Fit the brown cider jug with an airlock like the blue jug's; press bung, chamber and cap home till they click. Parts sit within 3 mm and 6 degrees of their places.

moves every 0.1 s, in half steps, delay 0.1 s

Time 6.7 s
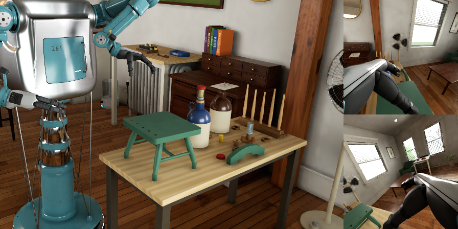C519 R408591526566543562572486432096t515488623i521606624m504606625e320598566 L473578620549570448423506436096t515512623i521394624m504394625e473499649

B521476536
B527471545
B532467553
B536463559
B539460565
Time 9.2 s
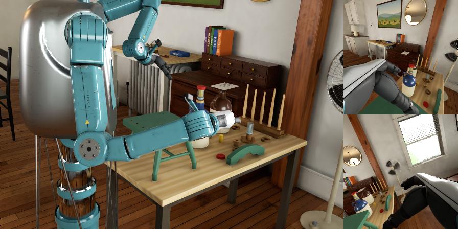C519 R541591511487543589597486521096t515488623i521606624m504606625e458598462 L501579618571570510509506401096t515512623i521394624m504394625e477499634

B509469536
B511462544
B513457552
B516452558
B517448563
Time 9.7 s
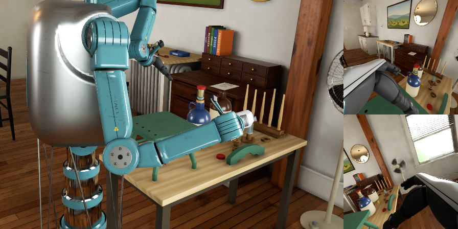C519 R556591514472543586592486537096t515488623i521606624m504606625e485598451 L499578613568570522525506403096t515512623i521394624m504394625e473499625

B519444568
B520441573
B521438576
B521436577
B522435578
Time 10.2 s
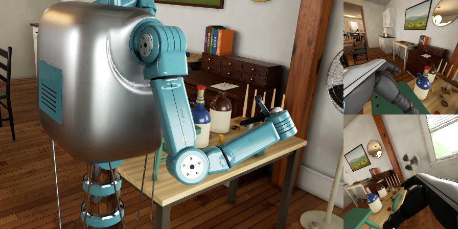C519 R581591526449543575578486561096t515488623i521606624m504606625e530598446 L499578605559570540551506414096t515512623i521394624m504394625e470499609

B522436579
B522437579
B521438577
B520439573
B519442569
